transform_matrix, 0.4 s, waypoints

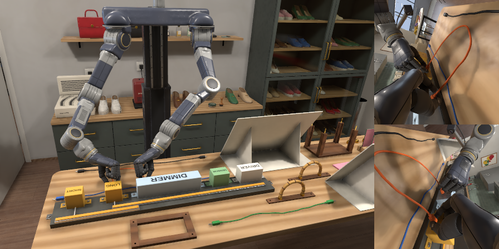R 571 -289 47, 49 8 -87, -1 100 8, 0, tips 18 39 123, 16 59 125, 6 45 62, -10 43 56, -22 42 51. L 555 -165 35, 51 -5 -86, 0 100 -6, 0, tips 12 -41 122, 19 -45 121, 6 -44 63, -10 -43 56, -22 -42 51. Base. Camera 1484 -260 704, -88 25 -41, 27 96 3
right matrix: -0.871 -0.008 0.491 0.571 0.034 0.997 0.075 -0.289 -0.489 0.082 -0.868 0.047; gripper: 0.000; thumb: 0.018 0.039 0.123; index: 0.016 0.059 0.125; middle: 0.006 0.045 0.062; ring: -0.010 0.043 0.056; little: -0.022 0.042 0.051
left matrix: -0.860 -0.004 0.510 0.555 -0.036 0.998 -0.053 -0.165 -0.509 -0.064 -0.858 0.035; gripper: 0.000; thumb: 0.012 -0.041 0.122; index: 0.019 -0.045 0.121; middle: 0.006 -0.044 0.063; ring: -0.010 -0.043 0.056; little: -0.022 -0.042 0.051
base: 0.000 0.000 0.000

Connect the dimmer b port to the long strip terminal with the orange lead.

right matrix: -0.864 0.006 0.504 0.581 0.045 0.997 0.064 -0.293 -0.502 0.077 -0.861 0.048; gripper: 0.001; thumb: 0.020 0.071 0.105; index: 0.024 0.022 0.104; ring: -0.011 0.043 0.056; little: -0.022 0.042 0.052
left matrix: -0.847 -0.020 0.532 0.582 -0.056 0.997 -0.051 -0.157 -0.529 -0.073 -0.845 0.044; thumb: 0.020 -0.074 0.104; index: 0.024 -0.018 0.102; middle: 0.006 -0.045 0.062; ring: -0.011 -0.042 0.056; little: -0.022 -0.042 0.052
